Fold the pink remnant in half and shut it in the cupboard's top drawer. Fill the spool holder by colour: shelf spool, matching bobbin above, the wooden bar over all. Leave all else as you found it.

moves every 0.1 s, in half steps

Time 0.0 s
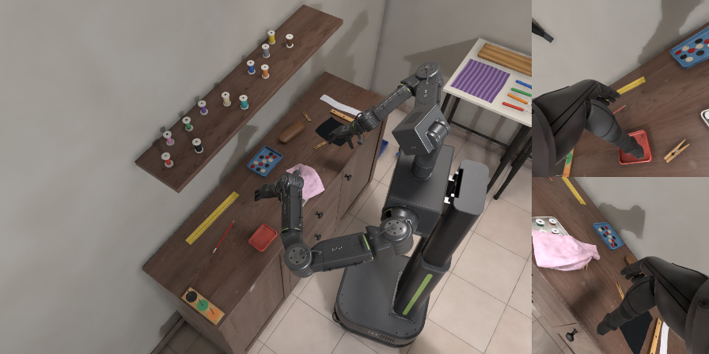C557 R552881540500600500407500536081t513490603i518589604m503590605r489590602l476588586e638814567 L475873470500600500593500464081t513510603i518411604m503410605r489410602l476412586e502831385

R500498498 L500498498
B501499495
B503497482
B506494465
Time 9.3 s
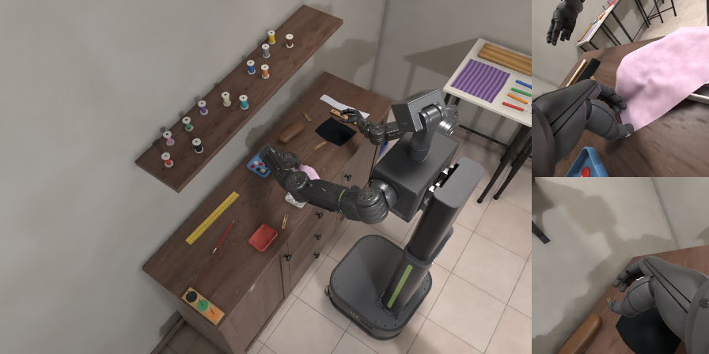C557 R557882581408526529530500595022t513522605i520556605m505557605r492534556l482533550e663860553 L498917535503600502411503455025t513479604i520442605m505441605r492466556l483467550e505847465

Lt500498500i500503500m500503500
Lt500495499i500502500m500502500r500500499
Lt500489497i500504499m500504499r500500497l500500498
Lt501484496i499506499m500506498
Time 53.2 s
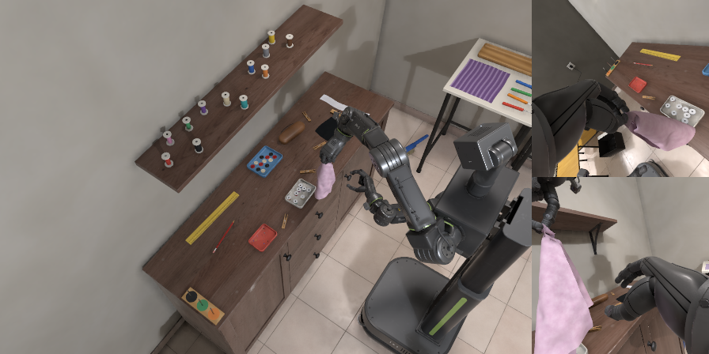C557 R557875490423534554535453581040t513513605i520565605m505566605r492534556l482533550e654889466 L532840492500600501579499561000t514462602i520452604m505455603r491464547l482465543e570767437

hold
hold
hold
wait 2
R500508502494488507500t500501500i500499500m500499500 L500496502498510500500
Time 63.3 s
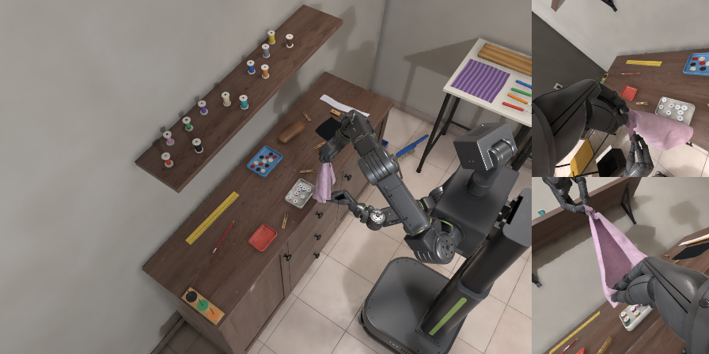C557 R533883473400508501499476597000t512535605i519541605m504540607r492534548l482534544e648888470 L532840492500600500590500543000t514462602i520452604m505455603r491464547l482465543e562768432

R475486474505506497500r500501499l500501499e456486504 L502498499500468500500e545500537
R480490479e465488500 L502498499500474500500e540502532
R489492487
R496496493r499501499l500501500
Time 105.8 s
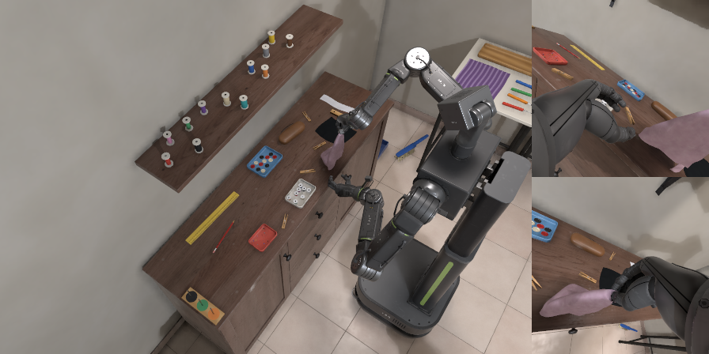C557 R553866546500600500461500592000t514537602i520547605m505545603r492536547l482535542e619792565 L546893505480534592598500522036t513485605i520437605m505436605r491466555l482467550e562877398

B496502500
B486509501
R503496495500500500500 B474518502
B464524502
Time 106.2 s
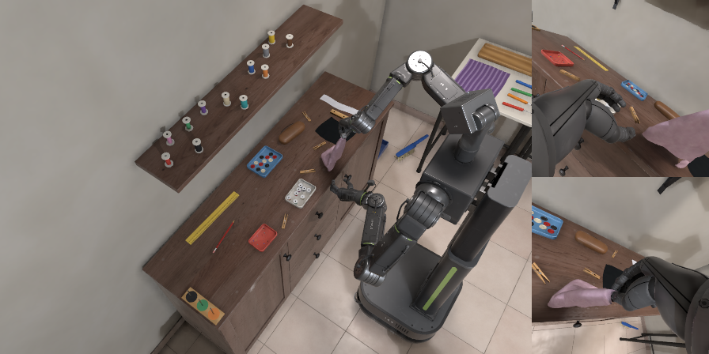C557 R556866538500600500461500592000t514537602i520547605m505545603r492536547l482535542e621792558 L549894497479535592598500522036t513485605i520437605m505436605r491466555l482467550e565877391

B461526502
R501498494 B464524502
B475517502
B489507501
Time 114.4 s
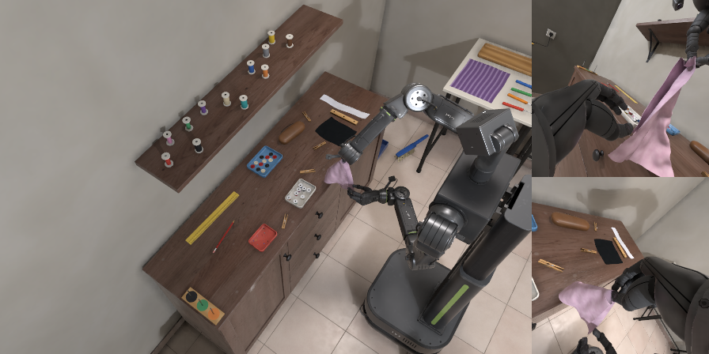C557 R552866509500600500516500599000t514537602i520547605m505545603r492536547l482535542e607782512 L561901496426521564568525569022t513478604i520444605m505443605r491466555l482467550e614889410

L480498524e479496530
L480498522e479496526
L479498518e477496521
L472498514e472498516
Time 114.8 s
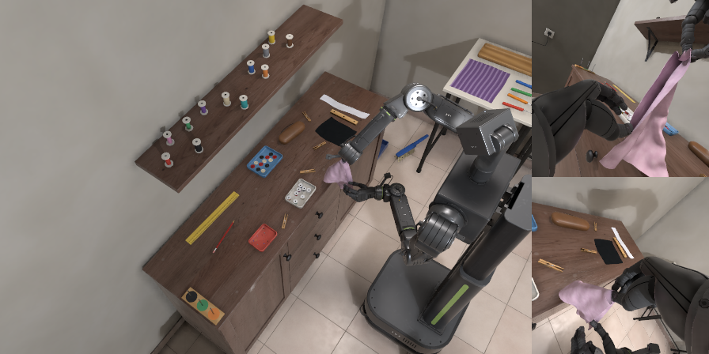C557 R552866509500600500516500599000t514537602i520547605m505545603r492536547l482535542e607782512 L557901500426521564568525569022t513478604i520444605m505443605r491466555l482467550e611888415

L467498509e468498513
L464498506e467498509
L467496502e468498507
L477498501
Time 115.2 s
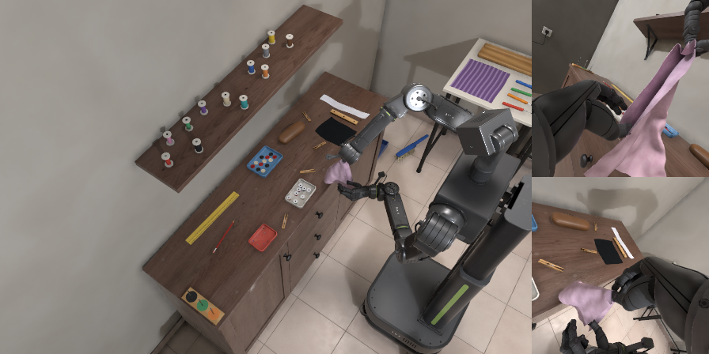C557 R552866509500600500516500599000t514537602i520547605m505545603r492536547l482535542e607782512 L551900501426521564568525569022t513478604i520444605m505443605r491466555l482467550e605888416

L488498499
hold
hold
hold
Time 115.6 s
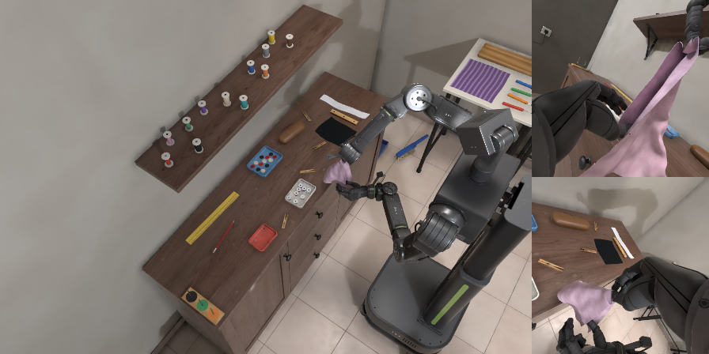C557 R552866509500600500516500599000t514537602i520547605m505545603r492536547l482535542e607782512 L550900501426521564568525569022t513478604i520444605m505443605r491466555l482467550e604888416

hold
hold
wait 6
Lt500497500i500503500m500503500
Li500502500m500502500
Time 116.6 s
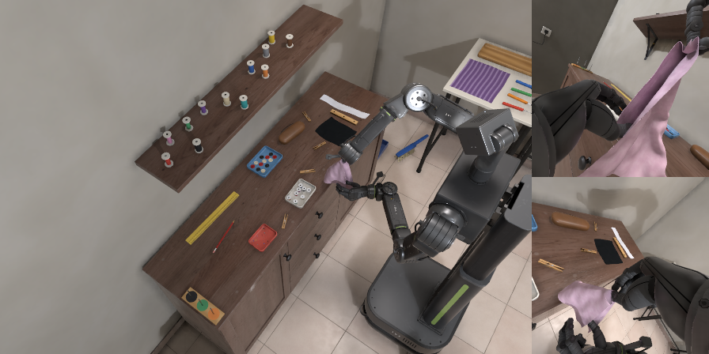C557 R552866509500600500516500599000t514537602i520547605m505545603r492536547l482535542e607782512 L550900501426521564568525569021t513478604i520444605m505444605r491466555l482467550e604888416

Lt500501500i500501500m500501500
Lt500499500i500501500m500501500
Lt501491498i499505499m500505499r500500499l500500499
Lt500498500i500501500m500501500r500500501l500501500
Lt500495499i500503499m500503499r501500500
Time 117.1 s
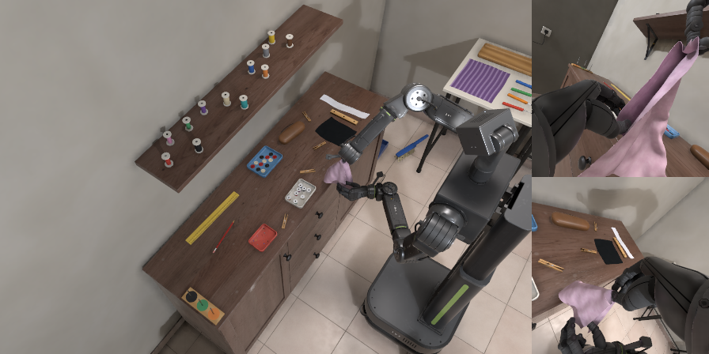C557 R552866509500600500516500599000t514537602i520547605m505545603r492536547l482535542e607782512 L550900501426521564568525569011t513472603i519448605m505448605r491466555l482467549e604888416

Lt499503501i501498500m500498500r500500501
Lt500500501i500503501m500503501
Lt500498501m500503501
Lt500497500i500501500m500501500
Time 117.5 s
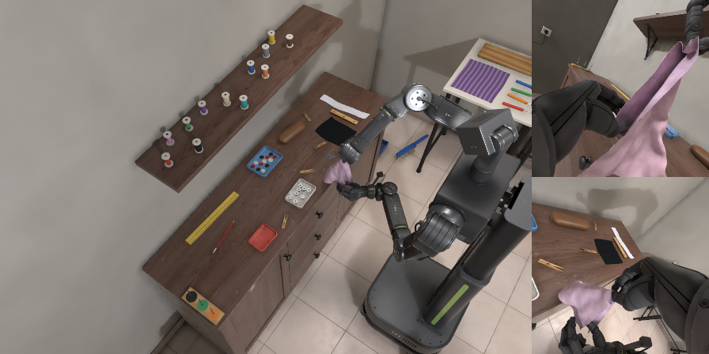C557 R552866509500600500516500599000t514537602i520547605m505545603r492536547l482535542e607782512 L550900501426521564568525569011t513473604i520449606m505449606r492466556l482468550e604888416

Lt500499500i500502500m500501500
Lt500495500i500505500m500505500
Lt500496500m500505500
Lt500495500i500507499m500505500
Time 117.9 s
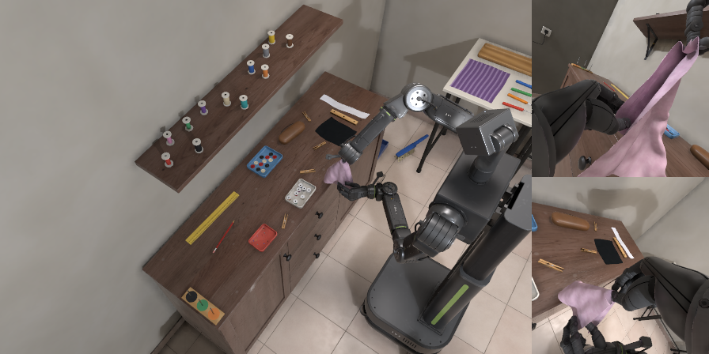C557 R552866509500600500516500599000t514537602i520547605m505545603r492536547l482535542e607782512 L550900501426521564568525569002t513468605i520453606m505453605r492466556l482468550e604888416

Lt500495500i500507499m500505500
Li500506499m500505500
Lt500495500i500505499m500506500
Lt500493499m500506499
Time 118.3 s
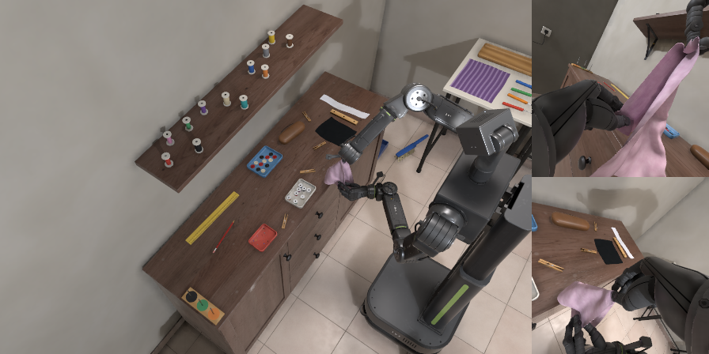C557 R552866509500600500516500599000t514537602i520547605m505545603r492536547l482535542e607782512 L550900501426521564568525569000t512467606i521458606m506457607r492466556l482468550e604888416

Lt501491497i498504498m499505497
Lt502482494i497508497m498509495r500500498l500499499
Lt503475490i495512495m498512493l501500498
Lt503474489m499513493r500500497
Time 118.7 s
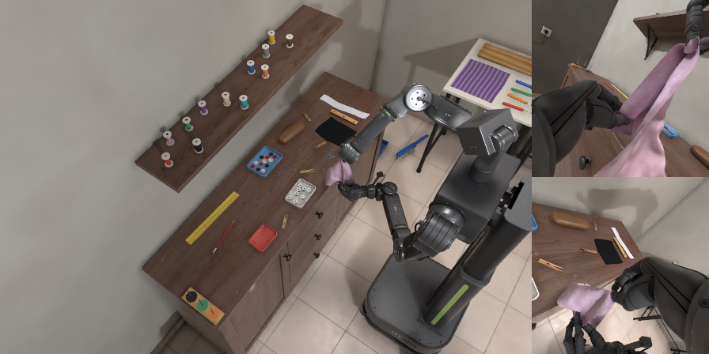C557 R552866509500600500516500599000t514537602i520547605m505545603r492536547l482535542e607782512 L550900501426521564568525569000t512465605i521460605m504458606r492466554l482467549e604888416

Ll501500498
R504498507500494500500 L498492501494506501500r500500498l500500498e485500494
R508496520500482500500e515500530 L492480506484516500500r500500498l500500498e470502479
R511492531500472500500e526496545 L488470509473524502500r500500498l500500498e459504466
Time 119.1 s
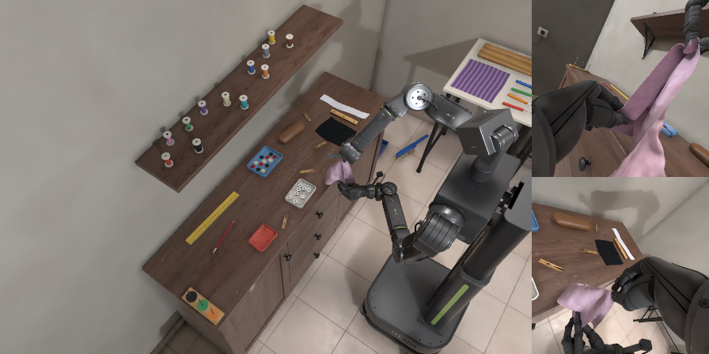C557 R552866510500600500512500599000t514537602i520547605m505545603r492536547l482535542e608782513 L549899502428523566570528566000t512464605i522461605m505458606r492466552l482467546e602888415

R514492538500468500500 L485464511469530501500r500500498e456504461
R515490541500466500500 L485462511467532500500r500500498l500499498e456500461
R515490541500466500500 L485460511467534500500r500500498
R513490540500464500500 L483462510465534500500r500499498
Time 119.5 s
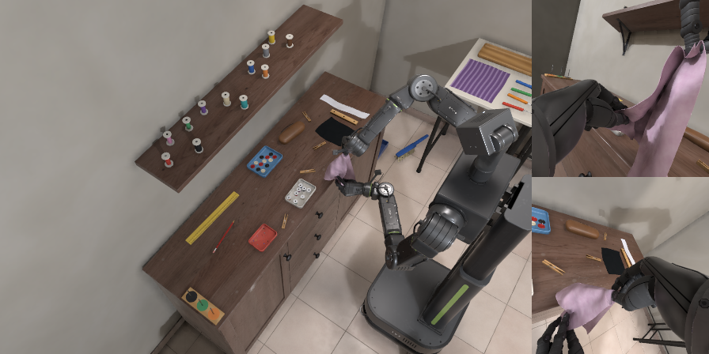C557 R554865517500600500493500600000t514537602i520547605m505545603r492536547l482535542e614780521 L547894504441536572580538546000t512464605i522461605m505458606r492467549l482467544e595888408

R513490542500464500500 L483462512465534502500l500499499
R513490542500464500500 L482460514465534502500r500499499
R515490542500464500500e545502552 L484460515467534502500r500499499l500499499
R515490541500466500500e549508555 L484460515467532500500
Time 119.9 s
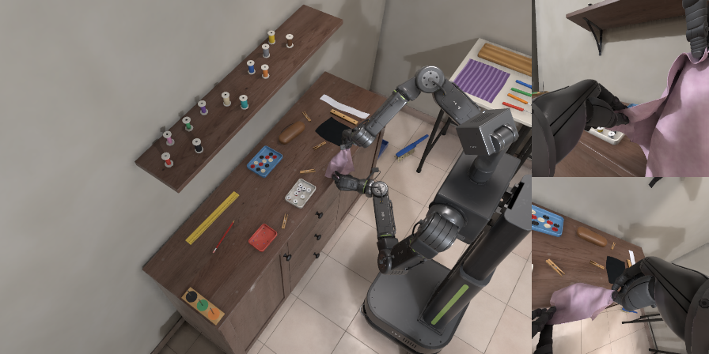C557 R556863524500600500472500596000t514537602i520547605m505545603r492536547l482535542e621778528 L544888506455551573586546521000t512464605i522461604m505458606r492465548l482465543e587887405

R513490540500466500500 L484460515467532500500
R512490538500466500500 L484460515465532500500r500499499e445480499
R512492538500468500500e548516550 L486460515465534500500
R512492536502468500500e551528555 L486460515467534500500
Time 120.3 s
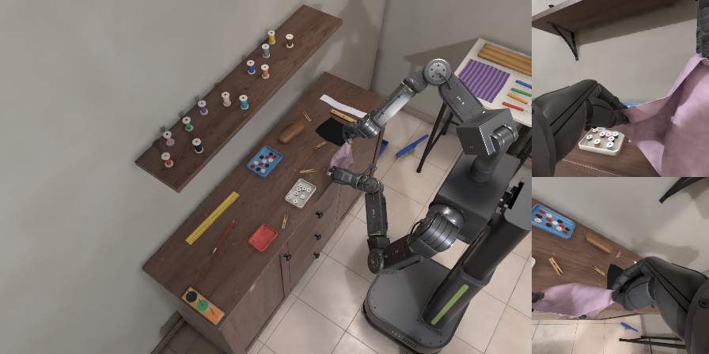C557 R558862531500600500453500588000t514537602i520547605m505545603r492536547l482535542e629779537 L542882509468566568588548495000t512464605i522461604m505458606r492464547l482465543e578884404

R510492535500470502500e553536556 L488462518467534500500
R511492533500472502500e550538549 L487462520465534500500
R509492531500472500500e549538544 L489462520465534500500
R508492527500472500500e545532537 L491460520465534500500
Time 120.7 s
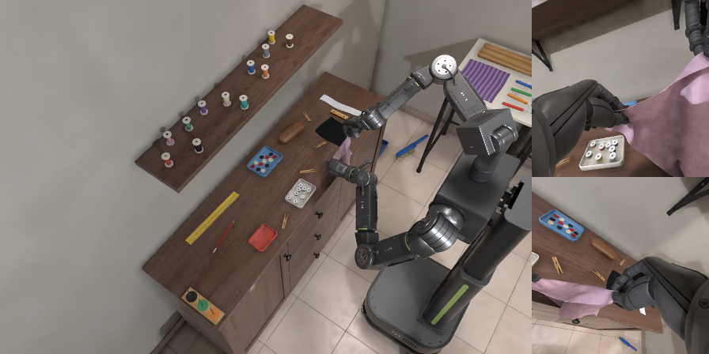C557 R559861537500600500439500579000t514537602i520547605m505545603r492536547l482535542e638785545 L540877513480578559584544469000t512464605i522461604m505458607r492464547l482465543e566877407

R508492527500474500500 L491462520465532500500
R508494527500476500500 L491460522465532500500e433434533
R507492524501476502500 L493460523465534500500e434428536
R505492524501476502500 L493462523465534500500e440426537
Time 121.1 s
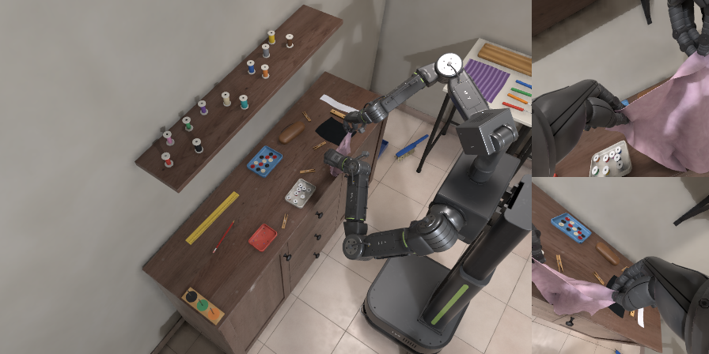C557 R561860542500600500427500569000t514537602i520547605m505545603r492536547l482535542e645787549 L539871516490589544576536445000t512464605i522461604m505458607r492464547l482465543e555867413

R505492522500476500500e529516517 L493462523465534500500
R507494522500478500500e529522517 L493462523466532498500
R507494522500478500500e529524517 L492460525467532499500e458420546
R505494524500476500500e525520514 L494462525467534499500e456406545
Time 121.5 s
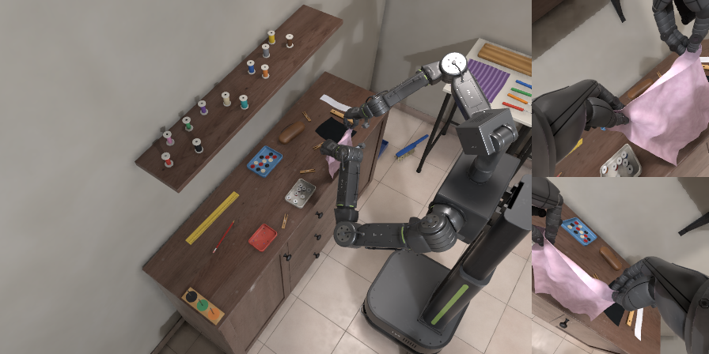C557 R561859546500600500419500558000t514537602i520547605m505545603r492536547l482535542e650790552 L537865520497596526563522426000t511464605i522461604m505458607r492464547l482465543e547855420

R505492524500476500500 L494462525467534500500e457390543
R505492522500476500500 L493462523467532500500e467390546
R506492520500478502500 L493464521467530500500e480398549
R506494518500482502500 L494470517473524500500e490418541
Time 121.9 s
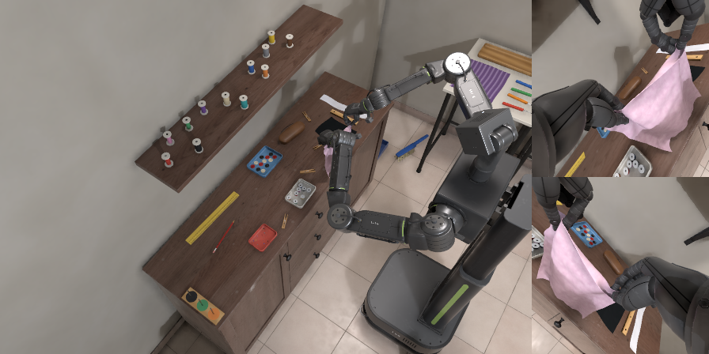C557 R562858550500600500411500546000t514537602i520547605m505545603r492536547l482535542e654792554 L536860524500600507548506412000t511464605i522461604m505458607r492464547l482465543e541837427

L496480509e498454526
hold
L500496498498502500500
L501498496
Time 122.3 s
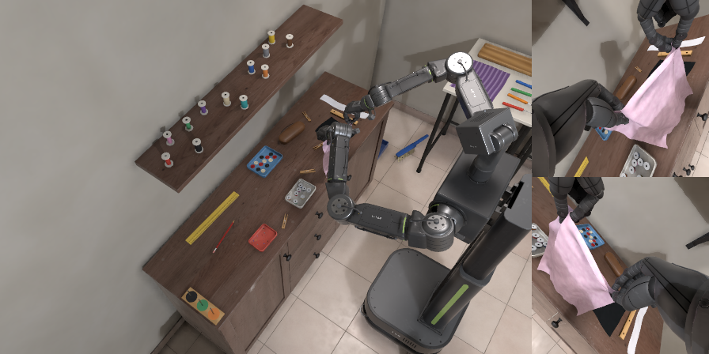C557 R562857552500600500409500542000t514537602i520547605m505545603r492536547l482535542e656792554 L536857525500600500542500409000t511464605i522461604m505458607r492464547l482465543e541831431

L501498496
hold
hold
hold
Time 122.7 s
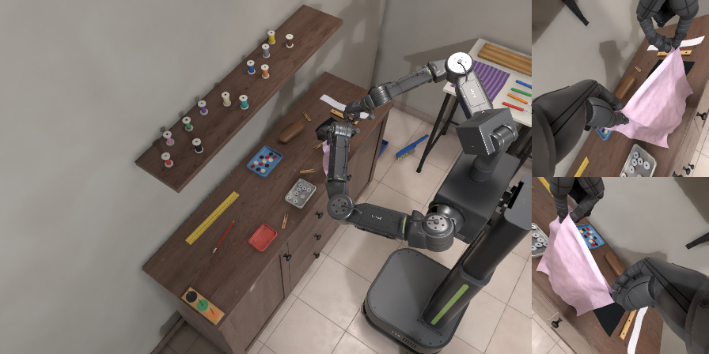C557 R562857552499600500409500542000t514537602i520547605m505545603r492536547l482535542e656792554 L536857525500600500542500409000t511464605i522461604m505458607r492464547l482465543e541831431

L499498494
hold
hold
hold
